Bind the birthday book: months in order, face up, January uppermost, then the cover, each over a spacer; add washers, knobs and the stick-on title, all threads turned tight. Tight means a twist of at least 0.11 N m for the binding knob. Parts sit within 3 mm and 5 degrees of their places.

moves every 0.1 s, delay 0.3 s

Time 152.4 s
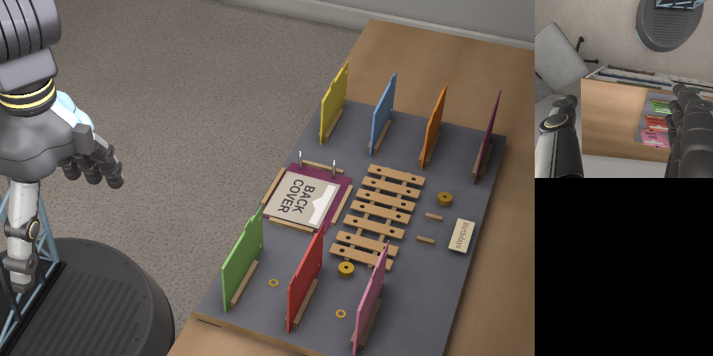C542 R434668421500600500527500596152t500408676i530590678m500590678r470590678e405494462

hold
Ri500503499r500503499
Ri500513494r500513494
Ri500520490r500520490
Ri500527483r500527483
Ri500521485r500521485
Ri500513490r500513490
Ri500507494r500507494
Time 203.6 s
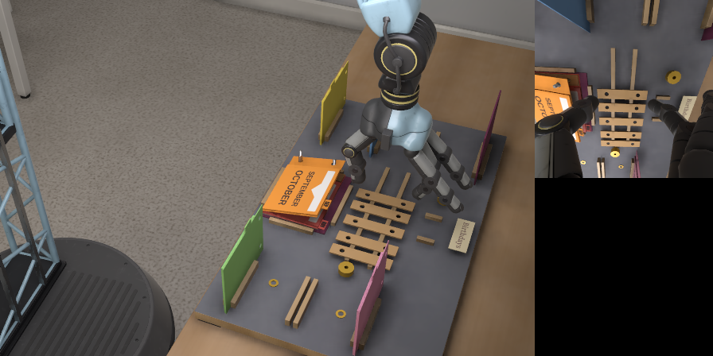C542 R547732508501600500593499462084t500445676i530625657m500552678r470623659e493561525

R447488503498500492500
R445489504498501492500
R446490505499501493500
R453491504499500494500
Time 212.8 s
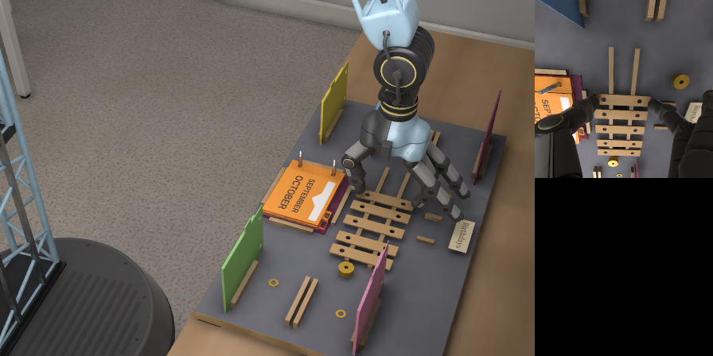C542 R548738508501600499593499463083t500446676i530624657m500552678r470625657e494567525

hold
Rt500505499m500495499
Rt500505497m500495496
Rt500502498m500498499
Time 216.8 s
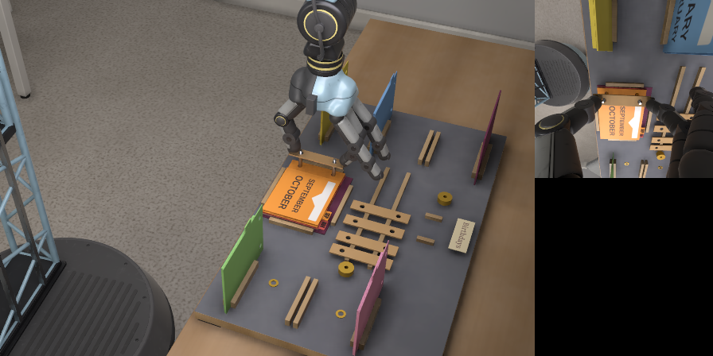C542 R518730527500600498592500462075t500450675i530611667m500549677r470616665e491548537

R500506500t500500501m500501501
R500503500t500499501r500501499
Rt500499501m500501501
Rt500499500m500502500r500499501
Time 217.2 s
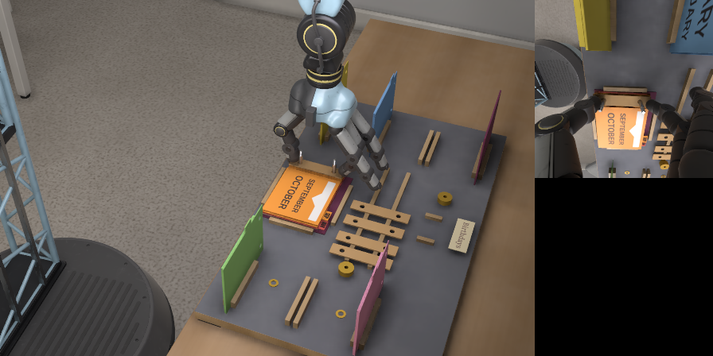C542 R518736527499600498592500462076t500450675i530611667m500549677r470615665e493554537

Rt500496500m500504500
Rt500493500i500504497m500507500r500503498
Ri500509494r500506495
Rt500495500i500510493m500502500r500507494
R500494500i500508494m500499500r500506495
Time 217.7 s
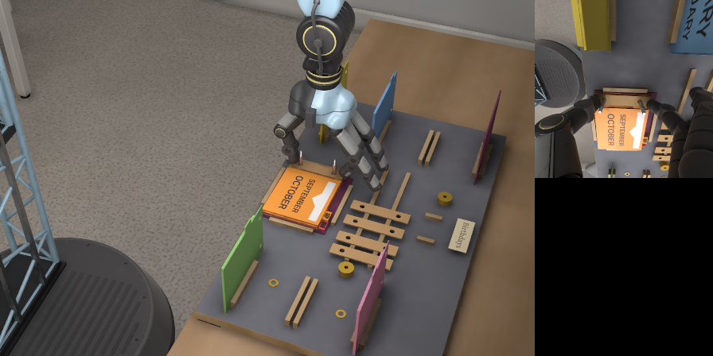C542 R518737527500600498592499462078t500448676i530611667m500550678r470616665e493555537

R500485500i500505496
R500476501499499499500t500501500r500502498
R499473503498497499500t500501500i500502498m500501500r500501499
R500475507497494498500t500497500m500504500
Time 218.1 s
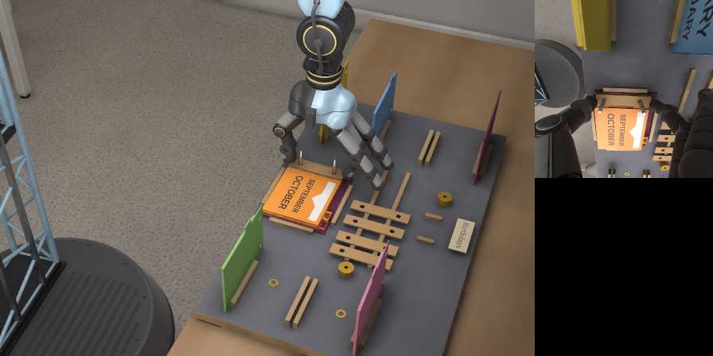C542 R518736527499600498592500462090t500442676i530621660m500555678r470622659e493554537

R500480511495490496500t500493500m500508500
R501484515493487495500t500490500m500510500
R500486517491485494500t500489500m500511500
R500487518491485493500t500488500m500511500
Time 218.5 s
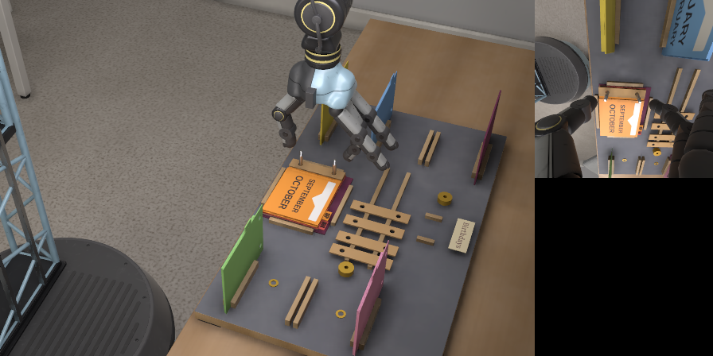C542 R518726529502600496594497466090t500442676i530624658m500556678r470624657e490545540

R499487518491484493500t500489500m500511500
R500487517491484493500t500489500m500511500
R501487517490484493500t500488500m500511500
R500489518490484494500t500490501m500511500
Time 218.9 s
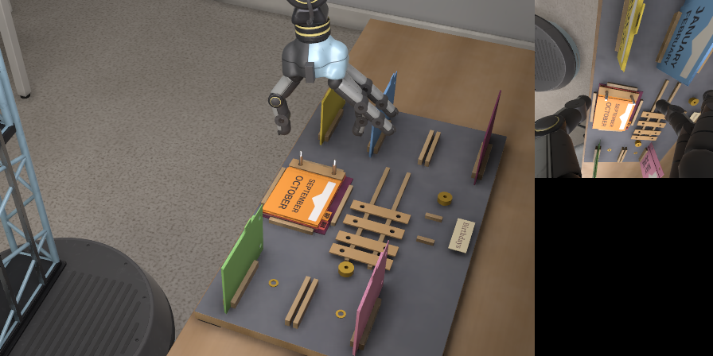C542 R518720535512598487598486485115t500430676i530625657m500568678r470624657e487539558

R500490518489484494500t500490501m500511500
R500491517489485494500t500495501
R500492517489485494500
R500493516489485494500t500496499
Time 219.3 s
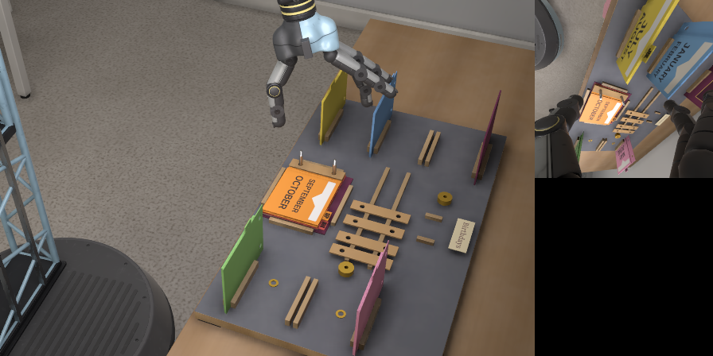C542 R518716541524595480597477507140t500418676i530625657m500581678r470624657e482538580

R500495516488484495500
R500495516488485495500
R499496516488485495500
R499498516488485495500
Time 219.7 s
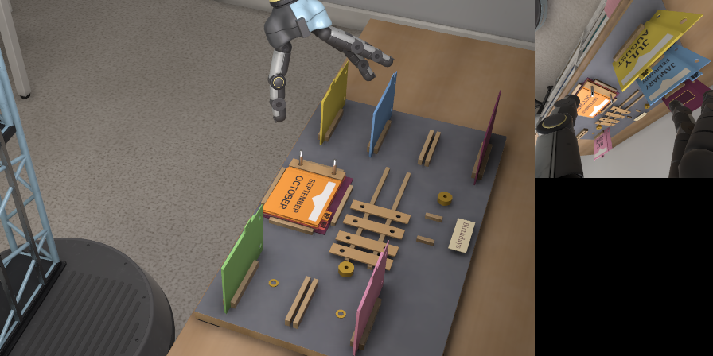C542 R519712548537589473591472531152t500411677i530625657m500591678r470624657e473542604

R500499515487485495500
R500500515487486495500
R500500515487486495500e456541548
R499501515486486495500e454543544
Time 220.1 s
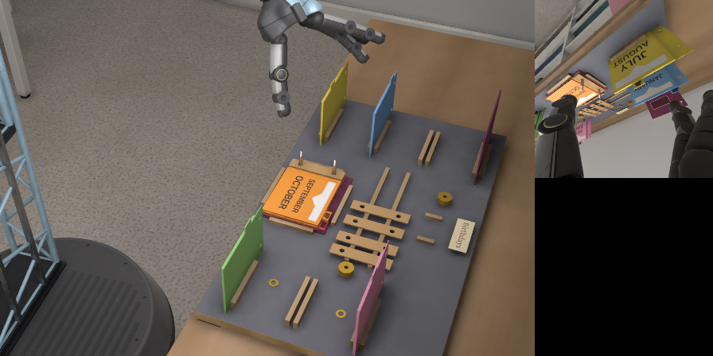C542 R519710555550581469578474557152t500407676i530625657m500591678r470624657e460552626

R500501514486486495500e452546540
R499502515487486495500e451547536
R500501514487486495500
R501503513488487496500
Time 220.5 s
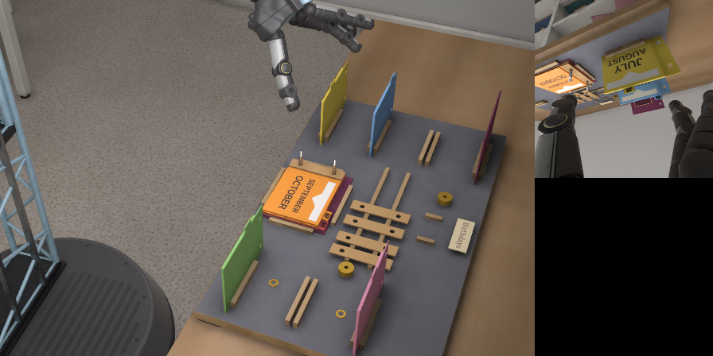C542 R519709561562571467563481576152t500407676i530625657m500591678r470624657e444567645

R502506510489489496500
R504509507492491497500
R504513504494494498500
R504510501497497499500
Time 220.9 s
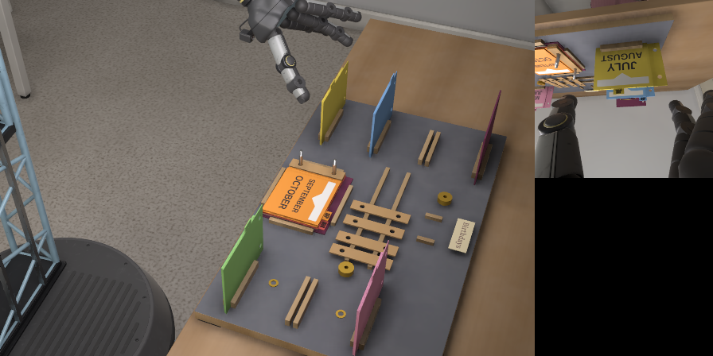C542 R520709566571562467548491587152t500407676i530625657m500591678r470624657e425585657

R502505500499499499500
hold
hold
R500500499
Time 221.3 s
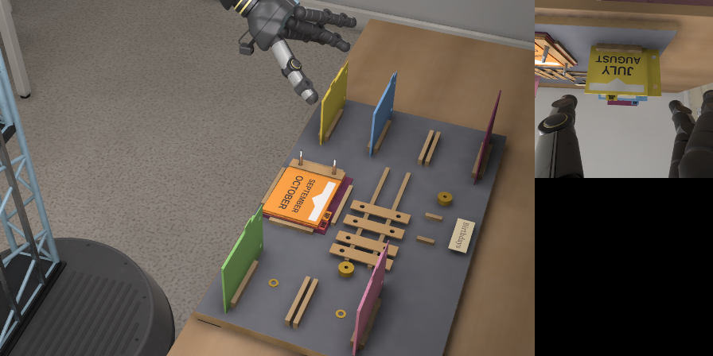C542 R521714569577556469537500593152t500407676i530625657m500591678r470624657e417598659

hold
Re508493498
Re515486496
Re517484495
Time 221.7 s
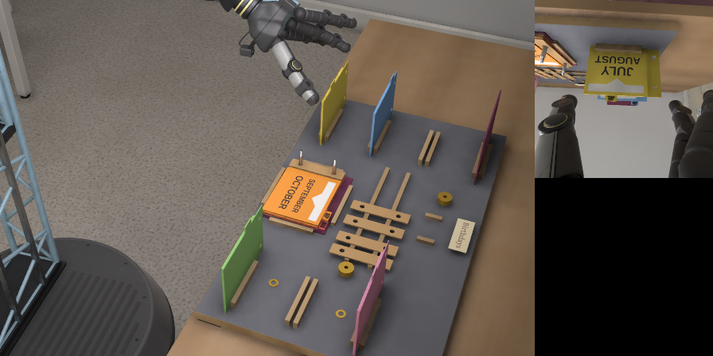C542 R521714569577556469537500593152t500407676i530625657m500591678r470624657e416599659

R501506498e514495494
R502512497e509507495
R503519496500499500500
R504524497
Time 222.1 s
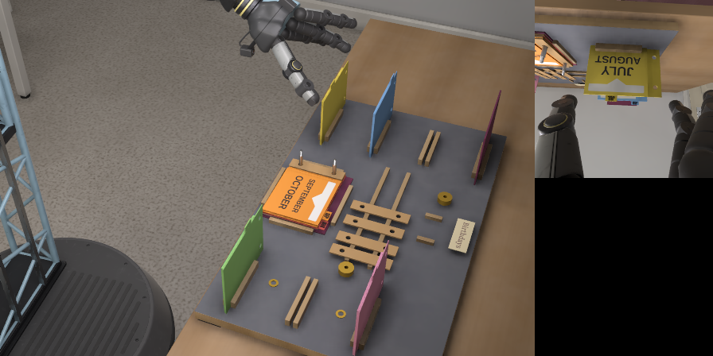C542 R522714569577556469537500593152t500407676i530625657m500591678r470624657e421595658

R505526497
R504526498
R503522498e503520494
R503517498e506512494
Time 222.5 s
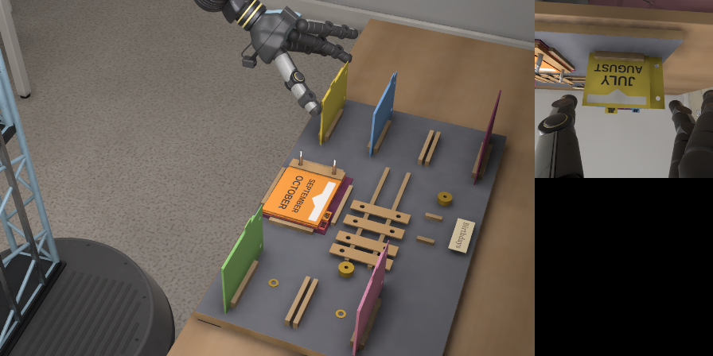C542 R523721567577556470537500593152t500407676i530625657m500591678r470624657e424600656

R502510499e507505495
Re504501498
hold
hold
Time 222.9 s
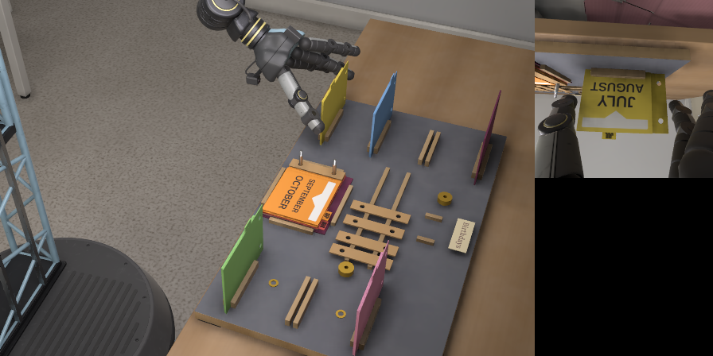C542 R524729567577556470537500593152t500407676i530625657m500591678r470624657e425608654

hold
Rt500503500m500497500
Rt500505500m500495500
Rt500505500
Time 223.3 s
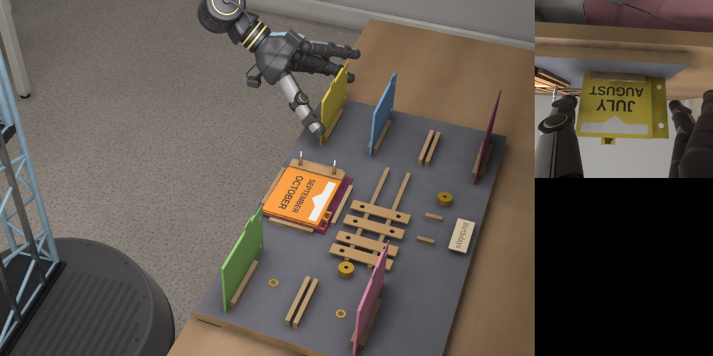C542 R525731567577556470536500593152t500407676i530625657m500591678r470624657e426609653

Rt500504500m500496500
Rt500504500m500496500
Rm500501500
Rt500502501i500498502m500496502r500498501
